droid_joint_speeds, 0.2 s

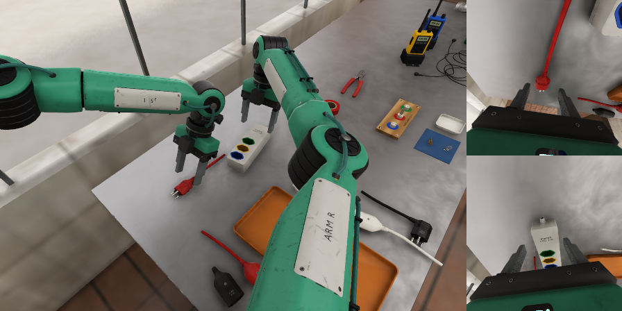R joints 79 16 -72 38 83 -101 -134, 762 -203 70, -24 12 -96, -40 -92 -1, 78. L joints 94 -4 -116 62 -59 94 29, 567 -42 50, -42 25 -87, -50 -87 0, 58. Torso joints 634. Camera 162 -254 622, 64 14 -76, 16 -99 -4

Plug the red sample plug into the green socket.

[-0.08, 0.03, -0.02, 0.06, -0.05, 0.06, -0.02, 0.31, -0.05, 0.02, -0.04, 0.03, -0.05, -0.05, -0.03, 0.50, -0.001]
